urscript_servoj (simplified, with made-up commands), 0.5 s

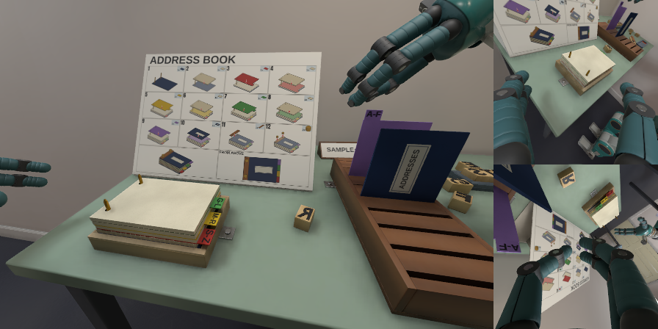R joints 52 37 -3 106 83 -97 -89, 491 -113 202, 11 72 -68, -77 50 40, 10, tips 0 -14 146, 12 13 147, -12 13 147. L joints 1 28 36 122 -87 86 -126, 362 315 106, 52 -73 -43, -71 -66 26, 126, tips 0 75 145, 12 -74 147, -12 -74 147. Torso joints 457. Base. Head 6 27. Camera 197 10 232, 89 10 -45, 11 -99 0
right: servoj([0.9123, 0.6398, -0.0564, 1.8415, 1.4557, -1.6851, -1.5535])
right: rq_move(235)
right: set_thumb([0.000, -0.014, 0.146])
right: set_index([0.012, 0.013, 0.147])
right: set_middle([-0.012, 0.013, 0.147])
left: servoj([0.0149, 0.4801, 0.6326, 2.1243, -1.5227, 1.5065, -2.1974])
left: rq_move(0)
left: set_thumb([0.000, 0.075, 0.145])
left: set_index([0.012, -0.074, 0.147])
left: set_middle([-0.012, -0.074, 0.147])
set_torso([0.457])
set_base([0.000, 0.000, 0.0000])
set_head([0.1114, 0.4658])

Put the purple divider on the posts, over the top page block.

right: servoj([1.0752, 0.8021, -0.1779, 1.6095, 1.6156, -1.7433, -1.9595])
right: rq_move(236)
left: servoj([0.0158, 0.4812, 0.6342, 2.1252, -1.5211, 1.5066, -2.1962])
